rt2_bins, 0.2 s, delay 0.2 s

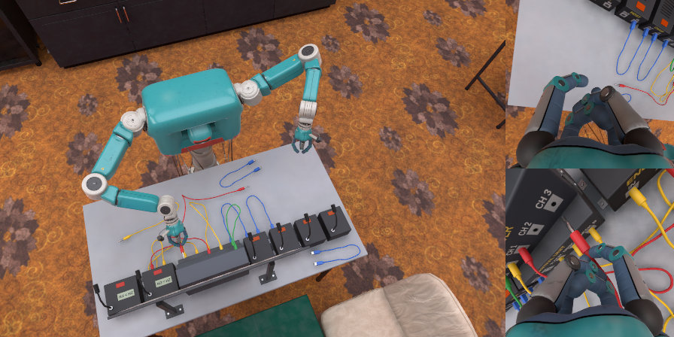R 546 -228 116, 57 0 -82, -82 0 -57, 0, tips 0 18 95, 8 0 122, 0 -16 67, -7 0 121. L 359 410 289, 37 -18 -91, 83 -38 41, 0, tips 0 -18 95, 12 0 123, 0 16 67, -12 0 123. Base. Camera 1049 -81 1659, -44 16 -88, 33 94 1

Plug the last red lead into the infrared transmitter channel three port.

0 131 128 128 128 128 128 255 128 128 128 128 128 128 128 128 128 128 128 128 128 128 128 128 128 128 255 128 128 128 128 128 128 128 128 128 128 128 128 128 128 128
